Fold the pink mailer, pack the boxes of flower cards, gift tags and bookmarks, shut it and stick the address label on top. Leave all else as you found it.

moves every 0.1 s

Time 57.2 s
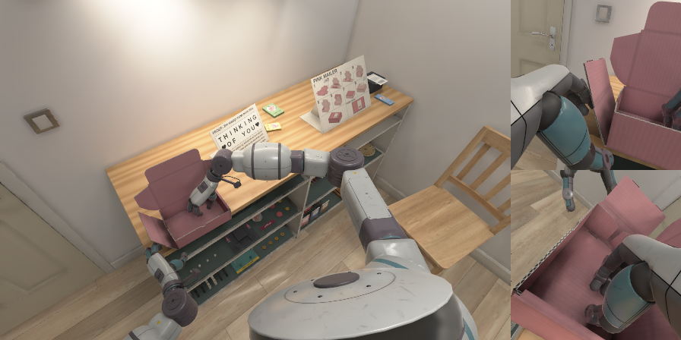C549 R441741408491599507420497440025t521536652i529580654m506583655e575676409 L420735359498564577589536472073t521488653i530394654m506395655e388708208

L510490517500493520500t500496500i500504501m500503500
L506486514500493519500t500495500i500506501m500505500
L503484511501494516500i500501500m500505500
L501484509501495513500t500494500i500504500m500502500
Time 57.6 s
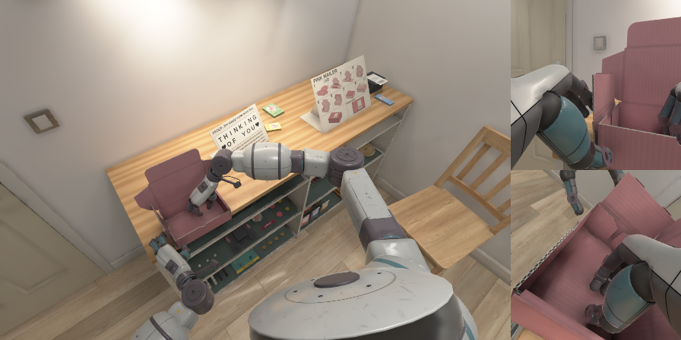C549 R441741408491599507420497440025t521536652i529580654m506583655e575676409 L421728364476561576580557480064t521484653i530398655m506400655e392717221

L499487507500497512500t500493500i500504500e501502516
L500492506499498511500t500501500i500502500e499499512
L502497507499500514500m500501500
L504498508499503519500
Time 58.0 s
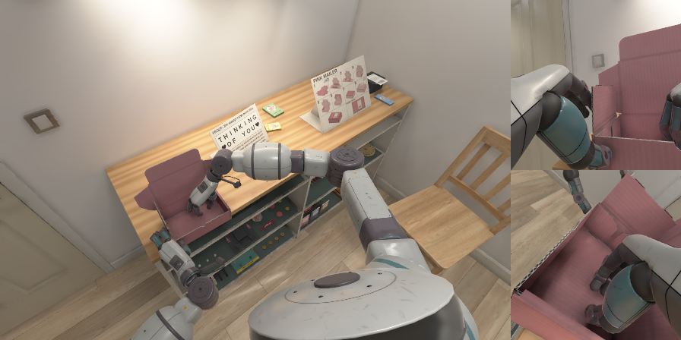C549 R441741408491599507420497440025t521536652i529580654m506583655e575676409 L421725366463556575568571480062t521483653i529400655m506400655e392718226

L505500509497507521500t500501500
L504501508493510520500t501494500i500504500m500502500e490484496
L504502508490512518500t501493500e487478494
L504502508489513517500e487476492
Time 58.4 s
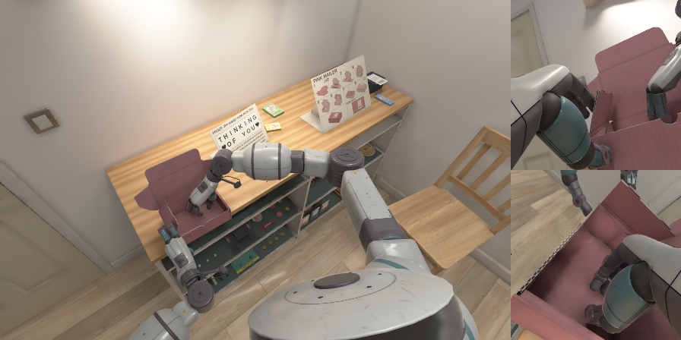C549 R441741408491599508420497440025t521536652i529580654m506583655e575676409 L424724368459553574542583464059t521481653i529402655m506402655e389713226

L504503508488513515500i501503500e488477492
L503505508487512512500e489477494
L502506508486511509500e490477497
L501506508485510509500e490476499
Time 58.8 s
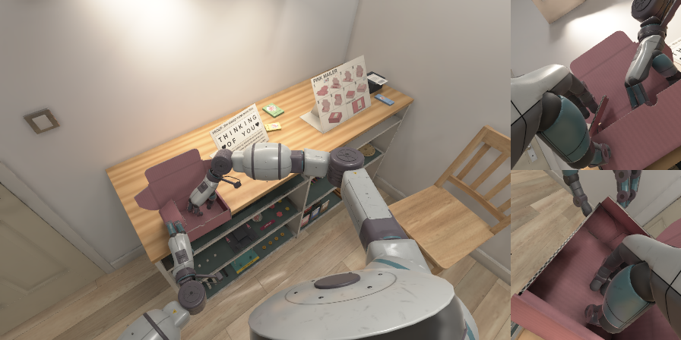C549 R441741408491599508420497440025t521536652i529580654m506583655e575676409 L426725370460559570521580444056t522479653i529403655m506402655e384704224

L500507508483510508500e489474501
L499509509479511506500t499498500e487468504
L498508508482510503500
L498505505490506501500t498499500
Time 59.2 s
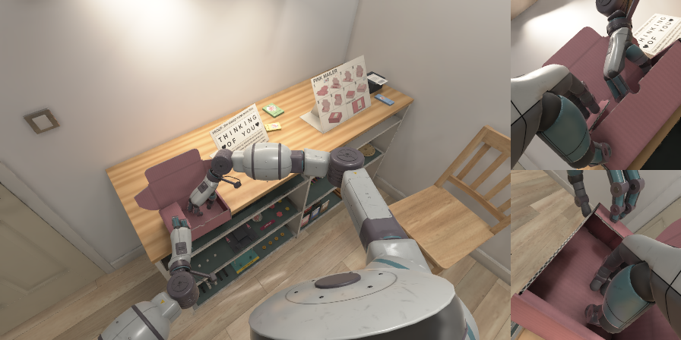C549 R441741408491599508420497440025t521536652i529580654m506583655e575676409 L426727371464572559506566425055t522478653i529404655m506402655e380692225

hold
hold
Lt498496499i501505499m500503499
L497505503497500500500
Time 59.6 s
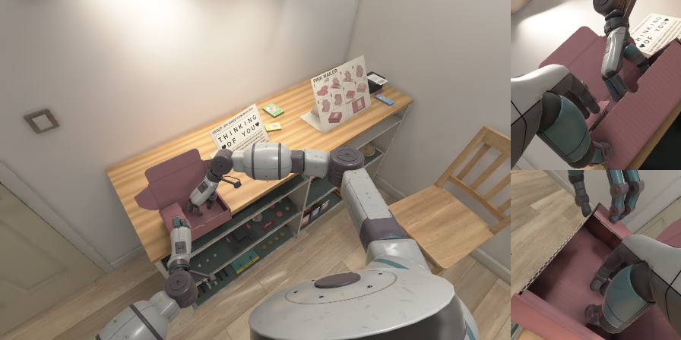C549 R441741408491599508420497440025t521536652i529580654m506583655e575676409 L426727371464572559506565424053t522477653i530405654m506404654e380691225

L497506505492500502500
L497506507488500503500i500503500
L496506507487500503500t497498500
L496507508485499502500t497498500
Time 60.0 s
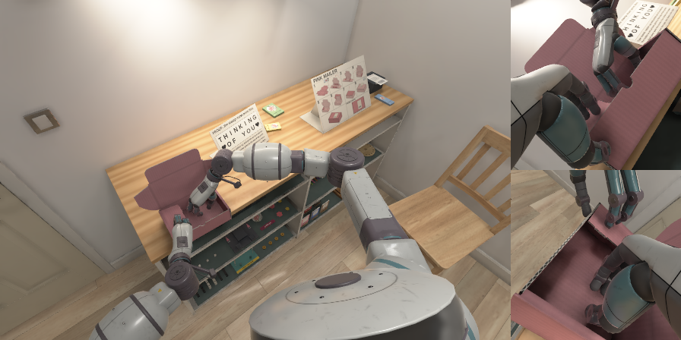C549 R441741408491599508420497440025t521536652i529580654m506583655e575676409 L426729372461579547503552415049t523476652i530408654m506405654e379687231

L496509510481498502500e496479533
L496508508482499501500t498499500e497479529
L496505504489502498500t501500500
L495503500495504494500m500501500
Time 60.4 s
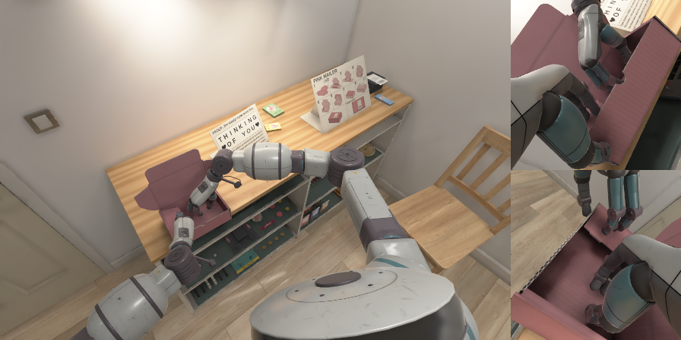C549 R441741408491599507420497440025t521537652i529581654m506583655e575676409 L426730373461587531503535406050t523477652i530407654m506405654e377680240

L495501499498504493500m500502500
L496501498499505494500t499500500i500500499m500501500
L497503498498506497500i500499500m500501500
L496504497497507498500t499504500i500495500m500497500
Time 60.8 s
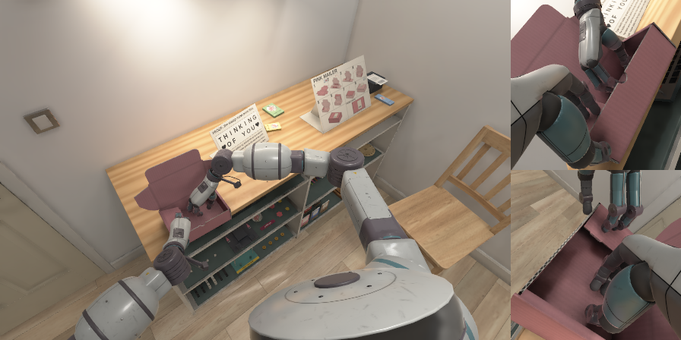C549 R441741408491599507420497440025t521536652i529580654m506583655e575676409 L425730372468589532497533406051t523477652i530406654m506404654e376678235

L496504497497507499500
L494504497496510499500t500502500i500498500
L492504498494515501500t500505500i500496500m500497500
L489504500493521502500t500502500i500499500m501500500e496471490
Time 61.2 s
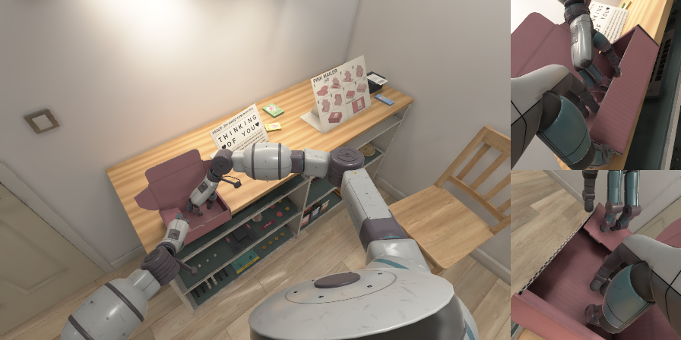C549 R441741408491599507420497440025t521536652i529580654m506583655e575676409 L424730370473590533480528406061t522482652i530401654m506399654e375673230

L488505503495526502500i500499500m500501500e496464493
L487503505497526500500t499496501i500502501m500501501e497463497
L490503505498520499500t499493500i500504500m500501500e498468502
L492502506498514499500m500501500e499470508
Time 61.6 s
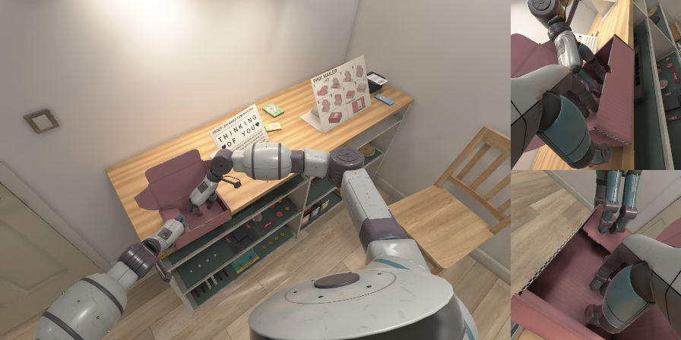C549 R441741408491599507420497440025t521536652i529580654m506583655e575676409 L420731371482591537450524417056t522477653i530401654m506400654e374659228

L494503505497512499500t500495500i500505500m500502500e500471511
L493502505497512499500t500504500i500502500m500503500e501473513
L492502505498512500500t500502500i499500500m500502500e501482511
L493503507498512499500t500502500m500504500e500499507
